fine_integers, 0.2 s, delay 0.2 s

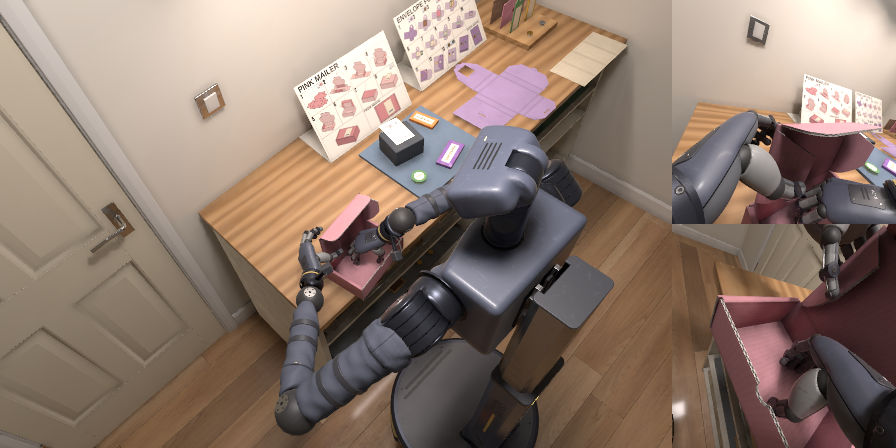R 427 23 837, 1 0 -100, 71 71 1, 51, tips 15 14 124, 21 79 125, 4 80 125, -13 80 122, -28 82 109. L 499 104 966, 15 -87 -47, -96 -1 -28, 73, tips 16 -3 125, 21 -90 126, 4 -90 125, -13 -90 122, -28 -92 108. Base. Camera -182 535 2184, 48 -33 -82, -68 -73 -11
42746,2267,83719,11968,28930,23,5065,1462,1404,12406,2101,7937,12505,421,8001,12480,-1252,8013,12165,-2761,8182,10931,49943,10440,96557,15100,-17629,11976,7294,1636,-250,12455,2093,-9043,12559,395,-9046,12504,-1255,-9039,12166,-2757,-9214,10819,0,0,0

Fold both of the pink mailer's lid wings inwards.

42634,2174,82708,12034,28882,165,4863,1929,1601,12447,2080,7893,12515,375,8008,12476,-1257,8033,12162,-2763,8187,10929,52113,10478,95736,15935,-15114,10717,7040,1620,-542,12446,2098,-9060,12558,394,-9050,12500,-1252,-9056,12166,-2759,-9222,10822,-5,0,0
